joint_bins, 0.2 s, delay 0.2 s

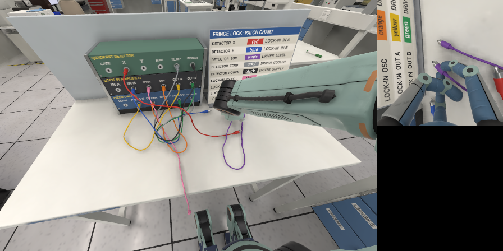R joints -10 -11 122 -61 41 -86, 471 -64 897, 51 -46 -72, -54 48 -69, 19, tips 0 28 100, 11 3 144, -11 7 146. Torso joints 36. Base. Head -9 49. Camera 97 198 1276, 65 -10 -75, -15 -99 0

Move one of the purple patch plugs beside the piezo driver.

114 108 127 139 141 103 7 128 128 128 128 128 128 128 128 128 128 128 128 128 128 128
